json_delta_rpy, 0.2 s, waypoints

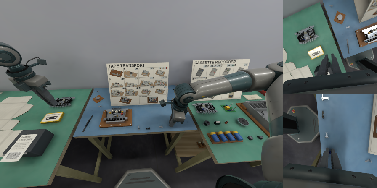R 411 -210 19, 0 0 -100, 98 -21 0, 11. L 497 447 170, 0 0 -100, -24 -97 0, 14. Base. Camera 136 -5 558, 71 -5 -70, -7 -100 0

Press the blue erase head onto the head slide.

{"right": {"position": {"x": 0.0, "y": 0.6, "z": 22.3}, "rotation": {"roll": 0.1, "pitch": 0.0, "yaw": 0.0}, "grip": 0.00}, "left": {"position": {"x": 0.1, "y": 0.0, "z": 0.0}}}
